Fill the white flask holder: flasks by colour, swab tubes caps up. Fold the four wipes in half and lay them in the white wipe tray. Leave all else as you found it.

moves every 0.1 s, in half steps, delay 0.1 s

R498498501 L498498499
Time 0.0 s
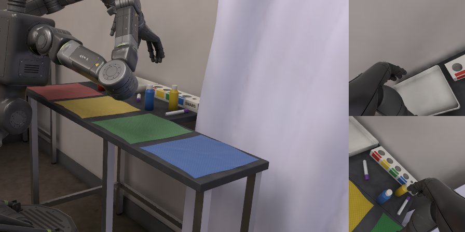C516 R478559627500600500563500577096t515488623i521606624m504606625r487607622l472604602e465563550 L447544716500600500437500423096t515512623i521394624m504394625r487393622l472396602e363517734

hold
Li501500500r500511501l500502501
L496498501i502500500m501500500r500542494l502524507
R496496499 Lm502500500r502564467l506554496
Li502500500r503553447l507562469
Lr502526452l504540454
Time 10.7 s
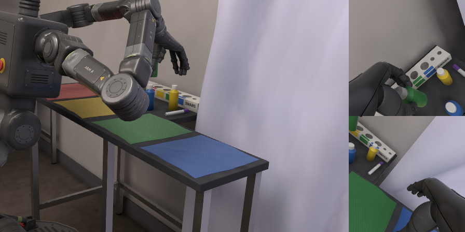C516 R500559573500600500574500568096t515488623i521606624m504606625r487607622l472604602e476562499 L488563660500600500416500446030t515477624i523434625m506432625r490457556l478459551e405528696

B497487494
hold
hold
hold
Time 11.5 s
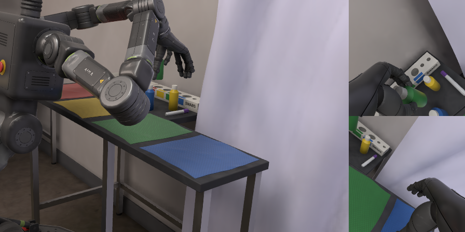C516 R502559565500600500575500566096t515488623i521606624m504606625r487607622l472604602e477563491 L493563652500600500415500447030t515478624i523434625m507432625r490457556l478459551e411528689

hold
hold
hold
L502498506
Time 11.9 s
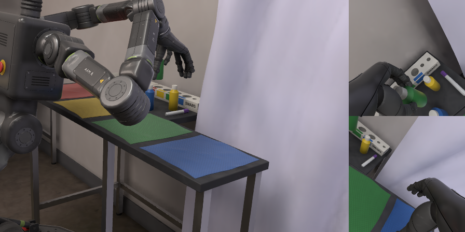C516 R502559565500600500575500566096t515488623i521606624m504606625r487607622l472604602e477562491 L492563652500600500415500447030t515478624i523434625m507432625r490457556l478459551e411528690

L506500515
L514502529
L522504544
L529506554
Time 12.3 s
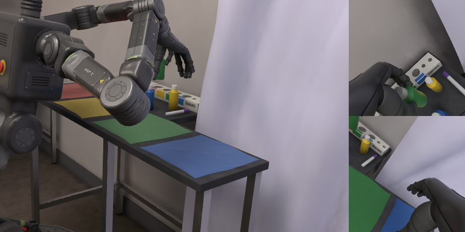C516 R502559565500600500575500566096t515488623i521606624m504606625r487607622l472604602e477562491 L494564655500600500415500447030t515478624i523434625m507432625r490457556l478459551e410529690

L533506562
L535506563
L535508563499502498500
L535510563e509506494
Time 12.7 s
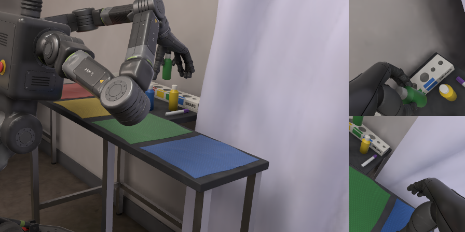C516 R502559565500600500575500566096t515488623i521606624m504606625r487607622l472604602e477562491 L501565667500600499415499447030t515478624i523434625m507432625r490457556l478459551e411531690

L533514564
L530524558502500499500
L525540549
L518548530
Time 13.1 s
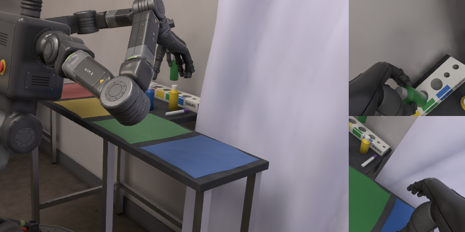C516 R502559565500600500575500566096t515488623i521606624m504606625r487607622l472604602e477563491 L509569680500600499415499448030t515478624i523434625m507432625r490457556l478459551e412534689

L510548516
L502536506
L499522504
L499508502t502483496m499510496
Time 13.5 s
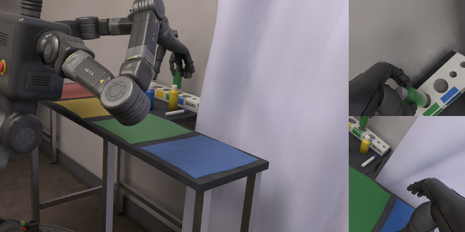C516 R502559565500600500575500566096t515488623i521606624m504606625r487607622l472604602e477563491 L512579684499600500414499448030t515478624i523434625m507432625r490457556l478459551e413540689

hold
hold
hold
L498498501
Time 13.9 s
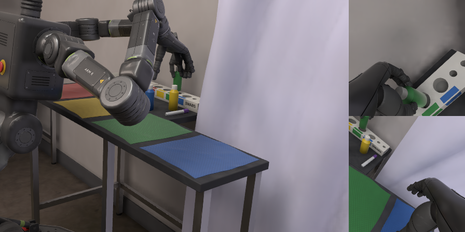C516 R502559565500600500575500566096t515488623i521606624m504606625r487607622l472604602e477563491 L512581685500600500415500448030t516478624i523434625m506432625r490457556l478459551e413540689

L498504499
L498508499
L498510499
L498508501499502498500
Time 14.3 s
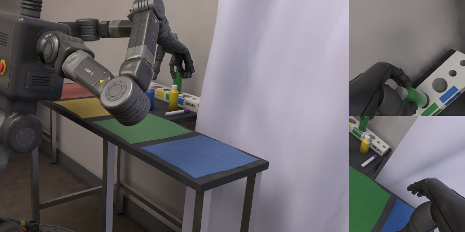C516 R502559565500600500575500566096t515488623i521606624m504606625r487607622l472604602e477563491 L512582684500600500414500448030t516478624i523434625m506432625r490457556l478459551e414541689

L498508501
L498508501t500483496
L498508501
L496508499
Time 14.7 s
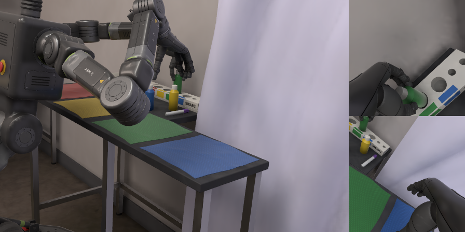C516 R502559565500600500575500566096t515488623i521606624m504606625r487607622l472604602e477563491 L512584684500600500414500449030t516478624i523434625m506432625r490457556l478459551e413543689

L496508501
L496510501
L498510501
L498510499
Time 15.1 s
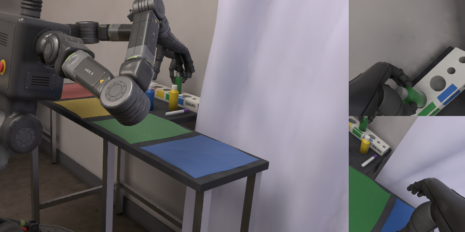C516 R502559565500600500575500566096t515488623i521606624m504606625r487607622l472604602e477563491 L512587684500600500414500449030t515478624i523434625m506432625r490457556l478459551e413544689

L498508499
L498508499e501498498
L496508501
L496506501
